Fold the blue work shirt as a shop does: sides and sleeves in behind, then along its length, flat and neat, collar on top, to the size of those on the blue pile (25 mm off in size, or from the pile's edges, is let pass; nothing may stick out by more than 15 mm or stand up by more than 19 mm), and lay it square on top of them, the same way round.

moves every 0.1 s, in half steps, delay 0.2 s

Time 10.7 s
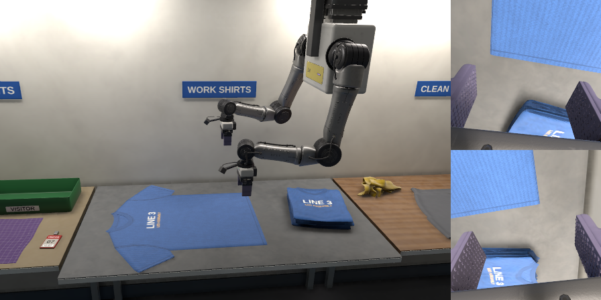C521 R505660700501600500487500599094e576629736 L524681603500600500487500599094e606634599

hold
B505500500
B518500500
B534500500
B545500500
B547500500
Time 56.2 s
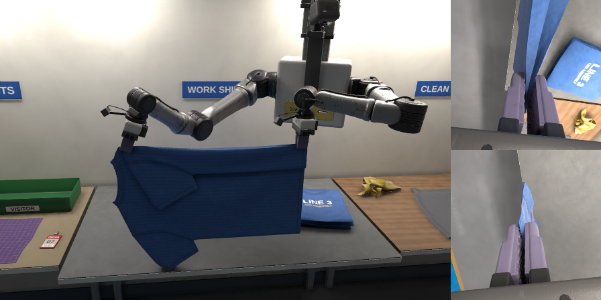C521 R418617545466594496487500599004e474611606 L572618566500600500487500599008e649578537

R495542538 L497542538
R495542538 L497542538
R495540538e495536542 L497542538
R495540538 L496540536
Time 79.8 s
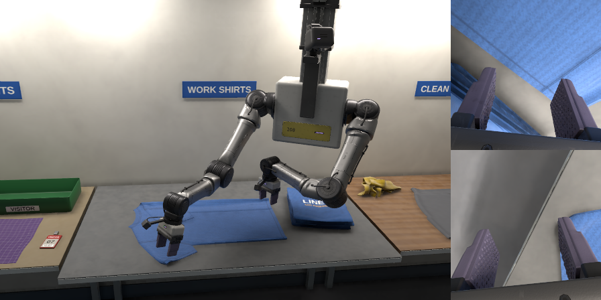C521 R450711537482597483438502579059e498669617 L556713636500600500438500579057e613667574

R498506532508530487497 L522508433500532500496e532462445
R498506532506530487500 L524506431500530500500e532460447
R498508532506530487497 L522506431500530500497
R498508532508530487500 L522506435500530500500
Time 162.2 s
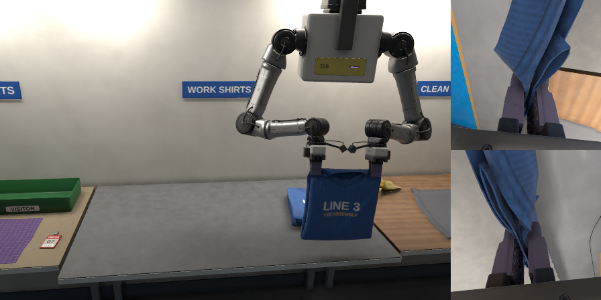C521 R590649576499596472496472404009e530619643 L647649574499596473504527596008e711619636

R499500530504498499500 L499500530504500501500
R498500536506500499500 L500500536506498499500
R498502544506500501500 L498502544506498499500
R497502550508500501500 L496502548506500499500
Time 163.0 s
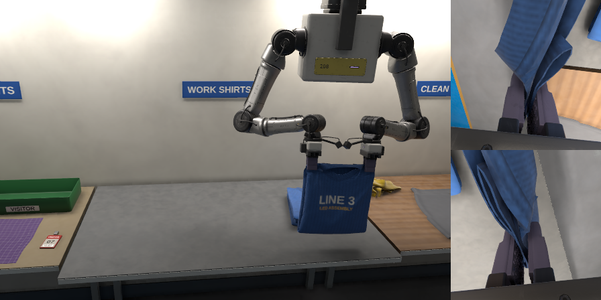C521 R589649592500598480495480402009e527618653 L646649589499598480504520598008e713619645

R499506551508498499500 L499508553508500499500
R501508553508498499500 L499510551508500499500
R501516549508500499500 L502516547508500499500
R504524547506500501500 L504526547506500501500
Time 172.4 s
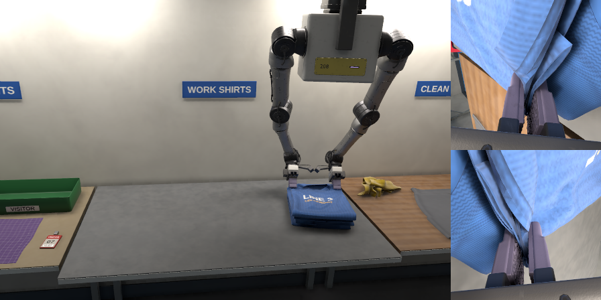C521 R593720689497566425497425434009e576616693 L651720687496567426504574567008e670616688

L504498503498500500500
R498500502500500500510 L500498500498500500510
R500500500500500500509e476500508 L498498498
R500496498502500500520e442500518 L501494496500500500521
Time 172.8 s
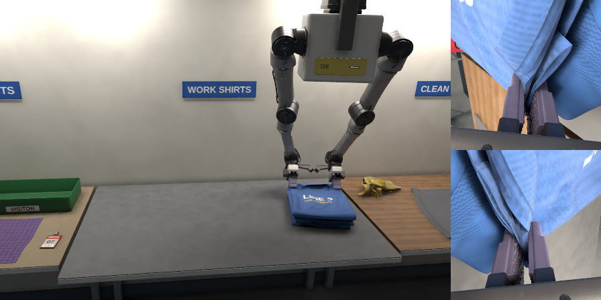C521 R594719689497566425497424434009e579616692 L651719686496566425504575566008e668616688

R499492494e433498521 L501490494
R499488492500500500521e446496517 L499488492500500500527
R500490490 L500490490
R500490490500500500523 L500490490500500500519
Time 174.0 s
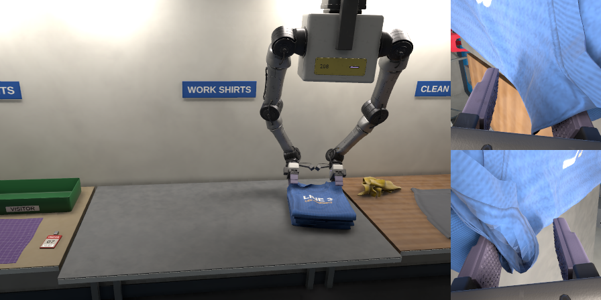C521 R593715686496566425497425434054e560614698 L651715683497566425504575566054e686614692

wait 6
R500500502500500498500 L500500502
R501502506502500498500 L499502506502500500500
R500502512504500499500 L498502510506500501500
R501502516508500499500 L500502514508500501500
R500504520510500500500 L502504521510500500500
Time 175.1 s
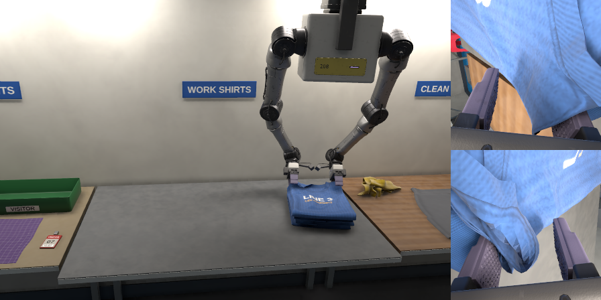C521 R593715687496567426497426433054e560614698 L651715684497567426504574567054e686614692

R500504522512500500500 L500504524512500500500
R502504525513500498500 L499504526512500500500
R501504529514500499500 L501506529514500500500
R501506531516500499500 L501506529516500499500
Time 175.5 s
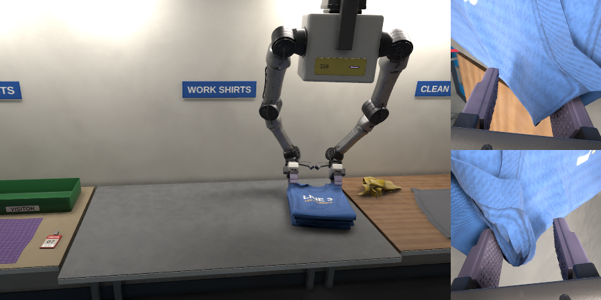C521 R594716690497572430496430428054e559613699 L651716687496572431504570572054e687613693

R503506529518500499500 L501506529519500497500
R503506527521500498500 L501506529520500500500
R501504529523500498500 L501506529522500500500
R501504531522498500500 L503506529522500500500
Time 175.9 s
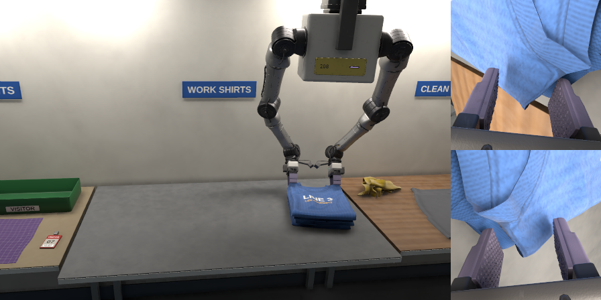C521 R594717696497579439496439421054e557612702 L651717693497579439504561579054e689612695

R503504529520498500500 L501504531523500498500
R503502531518500499500 L502502533521500498500
R500498535518500499500 L502498533516500499500
R499496530516500499500 L503498529514500500500
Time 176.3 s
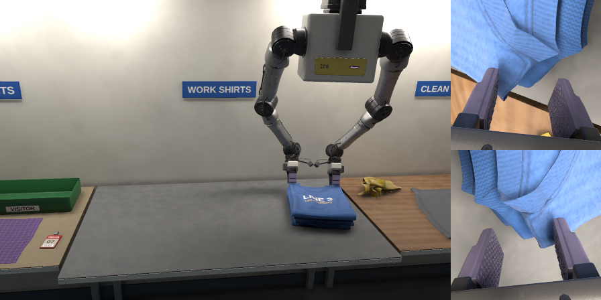C521 R594718703498589454496454411054e553610705 L651718701498589455504545589054e693610698

R500496522514500499500 L502496525514500500500
R501492516512500500500 L499492516514500499500
R502488511512500500500 L500488510513500498500
R501484504510500500500 L501484504510500500500
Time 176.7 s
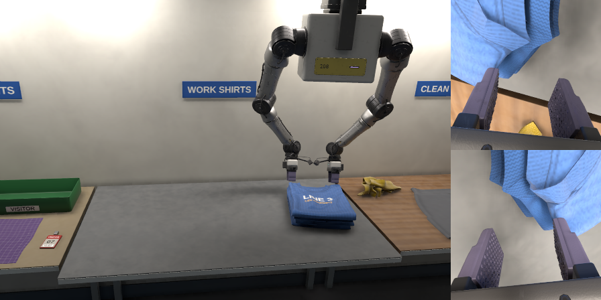C521 R594718709499593464495464407054e551608707 L651718706498593464504536593054e694608700

R500480502511500498500 L501478504510500500500
R501474504511500498500 L501474504510500500500
R500474502508500499500 L499474504510500500500
R500476502506500501500 L500476502
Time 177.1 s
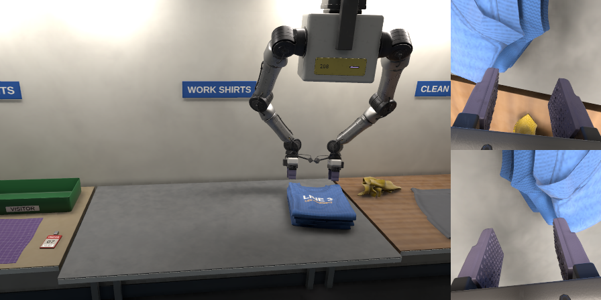C521 R595714711500596473495473404054e545604710 L652714708499596473505527596054e701604703

R500478502506500501500 L500478500506500501500
R500484502504500499500 L500484500
R500490500502500498500 L500490500502500498500
hold
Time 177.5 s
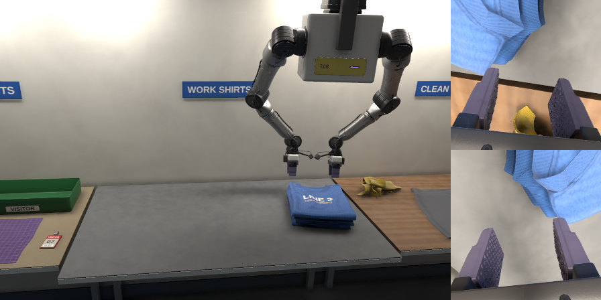C521 R594709711499597477495477403054e542602712 L651709708498597478505523597054e704602705

R500498500 L498498500
hold
hold
R499500496502500500497 L501502496502500500497
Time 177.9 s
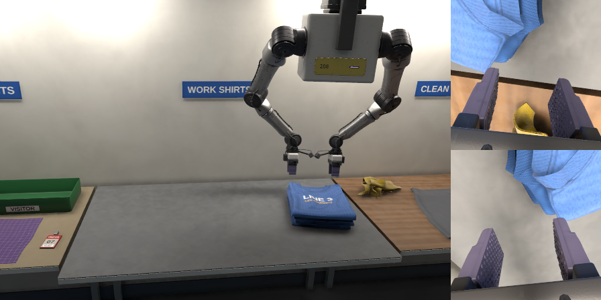C521 R594708711500598479495479402054e541601713 L651708708499598479505521598054e705601705

R498502489504500501489 L500502490504500501500
R498504479504500501500 L500504480504500501500
R499506473506500499480 L501506472506500501500
R497506471508500499500 L502506468508500499500
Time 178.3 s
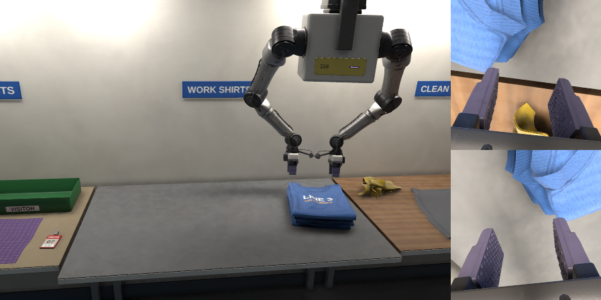C521 R594708710500598480495480402054e541601712 L652708707499598480505520598054e705602705

R496506467508500499486 L502506466510502500474
R496506467510500502500 L500506465510502500500
R496508467510500502492 L500508465508500499475
R495506469508500499500 L500508467508500499500
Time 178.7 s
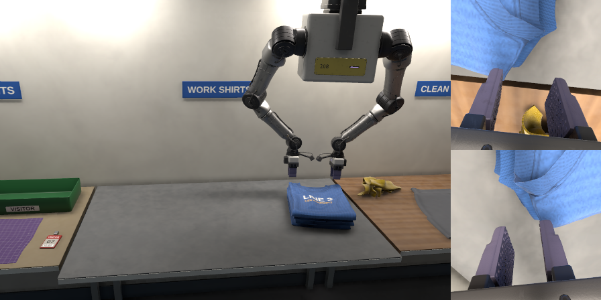C521 R594709703500599486495486401025e538603709 L652709700499599487505514599038e708604701

R495506473506500499497 L501506472508500499490
R498504477506500499500 L500504476
R500506486 L502504486504500501500
R499516494502500500500 L501516494
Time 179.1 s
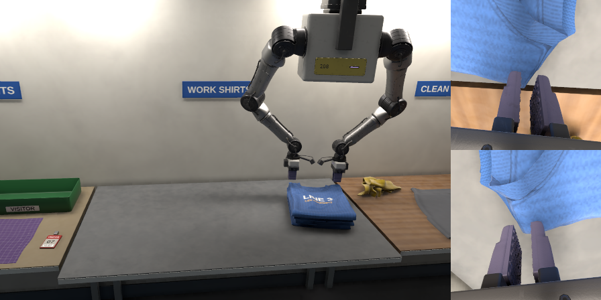C521 R593710698500600491495491400014e537605706 L652711694499600492505508600014e709606698

R498528498 L500528498
R500532498 L498532500
R500530502 L500530502
R500528500 L500526500
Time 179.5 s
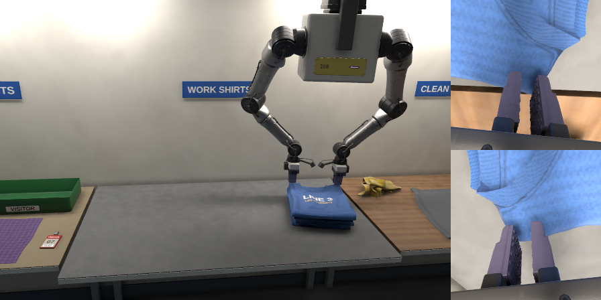C521 R593714695500600493495493400014e538607704 L652714692499600493505507600014e708607696

R500524500 L500522500
R500516500 L498516500
R500510502 L500512500
R500508500
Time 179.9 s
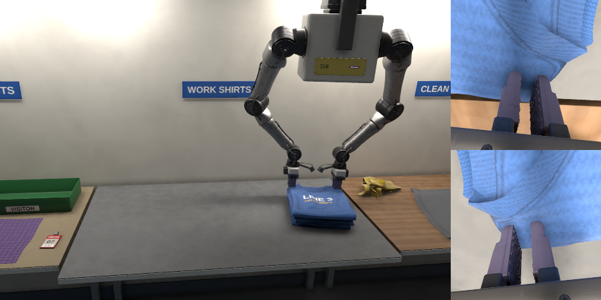C521 R593720696500600493495493400014e542610701 L652720692499600493505507600014e703610694

L500504500
R500504500
hold
R500502500 L500500500
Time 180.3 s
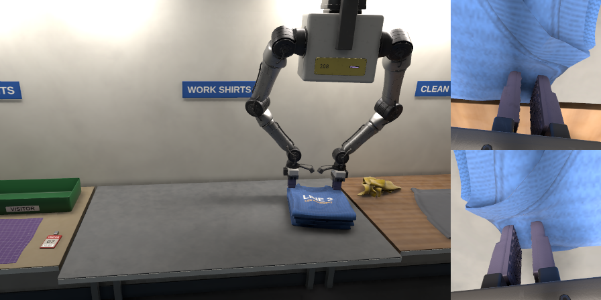C521 R593721696500600493495493400014e543610701 L652721692499600493505507600014e703610693

R500498500 L500498500
R500492500 L500490500
R500482500 L500480500
R500470500 L502468500
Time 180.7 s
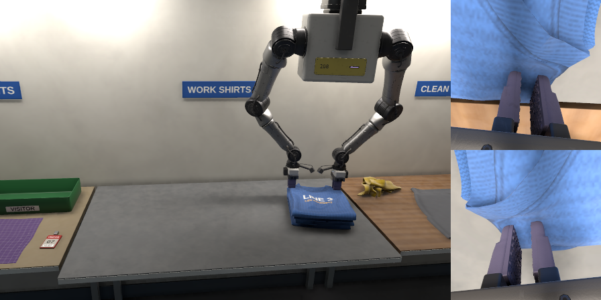C521 R593720696500600493495493400014e542610701 L652720692499600493505507600014e703610694

R500460500 L500460500
R500456502 L500458500
R502456500 L500460500
R500472500 L500474500
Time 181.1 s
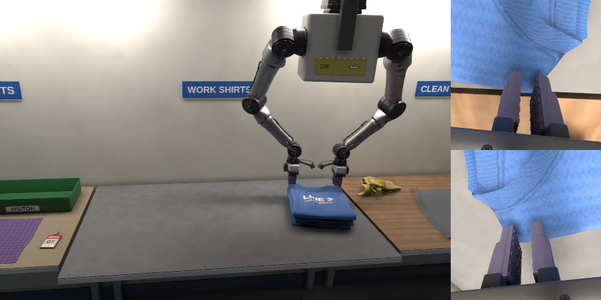C521 R593714696500600493495493400014e539608703 L652714692499600494505507600014e707608696

hold
hold
hold
R501500492
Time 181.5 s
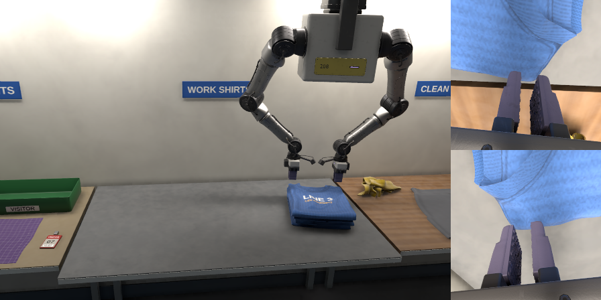C521 R593709696500600493495493400014e535605706 L652709692499600493505507600014e710605697

R500502480500500500503 L500500500
R498502463502500500500
R496502453502500500505
R496502444502500500500
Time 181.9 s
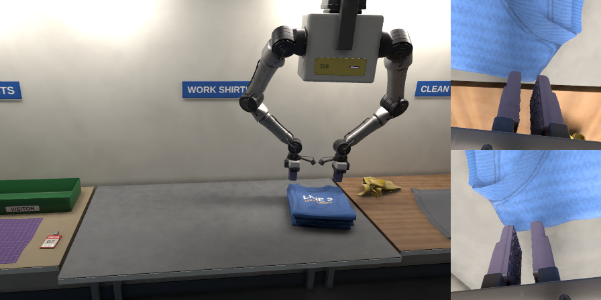C521 R593709693500600494495494400014e535605705 L652709692499600493505507600014e710605697

R496504440502500500508
R499504437504500499500
R497504438
R495502438502500500500
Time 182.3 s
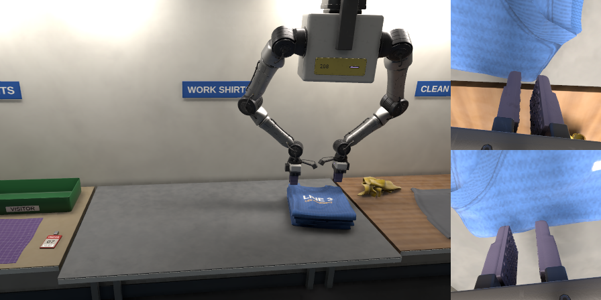C521 R592710681499600495495495400022e534608699 L652709692499600493505507600014e710605697

R494502440502500500505
R497504438504502501500
R497504438
R498502443502500500500
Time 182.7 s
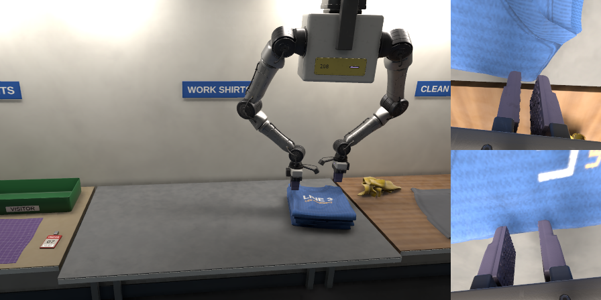C521 R591710668500600498495498400027e532611692 L652709692499600493505507600014e710605697

R497502449502500498503
R497502459
R497504473
R500514488
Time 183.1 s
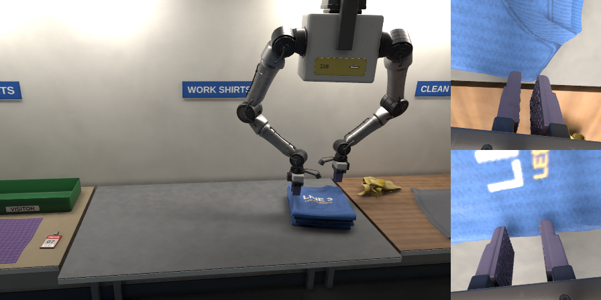C521 R591711656500600500494500400030e532614685 L652709692499600493505507600014e710605697

R500528498
R500532500
R500530500
R500524500
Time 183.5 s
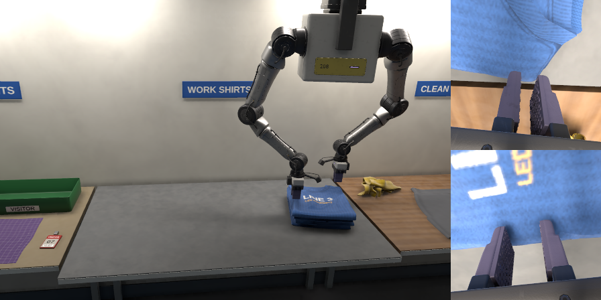C521 R590715654500600500494500400030e533616682 L652709692499600493505507600014e710605697

R500518500
R500514500
R500510500
R500506500
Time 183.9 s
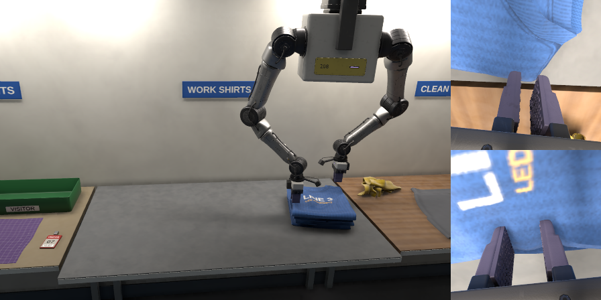C521 R590719654500600500494500400030e536617681 L652709692499600493505507600014e710605697

R500504500
R500504500
hold
R500502500
R500498500
R500490500
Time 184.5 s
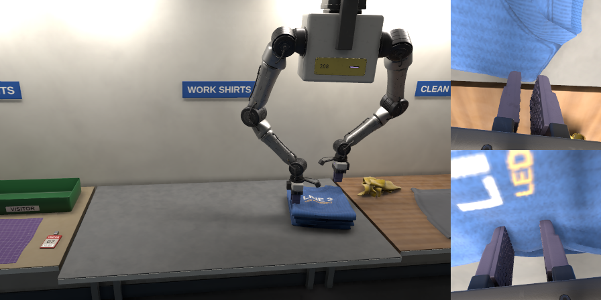C521 R591720654500600500494500400030e537618680 L652709692499600493505507600014e710605697

R500480500
R500470500e479492502
R500462500
R498460500
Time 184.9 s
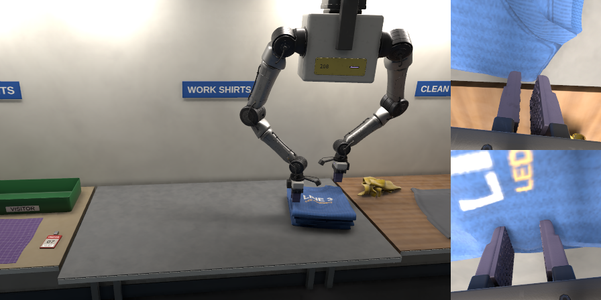C521 R591717654500600500494500400030e536617681 L652709692499600493505507600014e710605697

R500462502
R500476500
hold
hold
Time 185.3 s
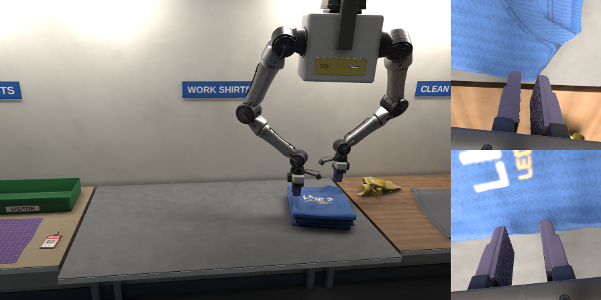C521 R590709654500600500494500400030e530615683 L652709692499600493505507600014e710605697

hold
R504500501 L498500489
R508502501 L496500477
R512502500 L495502460
R516502501 L495502446502500498500
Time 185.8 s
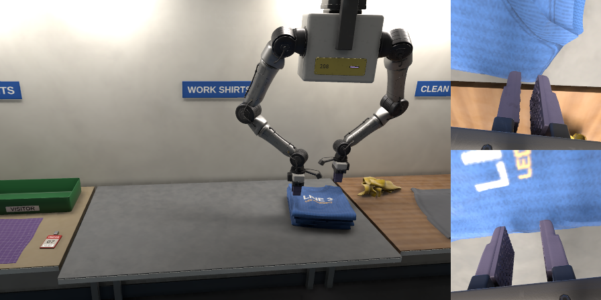C521 R591709654500600500494500400030e531615683 L652709690499600493505507600014e710606696

R518502501 L493502436
R520502502 L492502430
R522502502 L492500432502500500500
R522502502502498500500 L492502430
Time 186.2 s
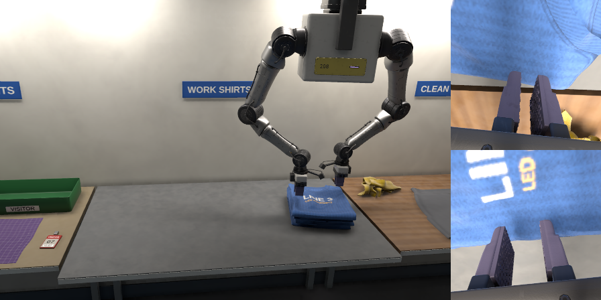C521 R594710654500600500494500400030e533616683 L650710679499600494505506600014e711608692

R522502502 L492502430502500498500
R522500500500500500500 L492502430
R520500502 L492502432502500500500
R520502504 L492502430502500500500
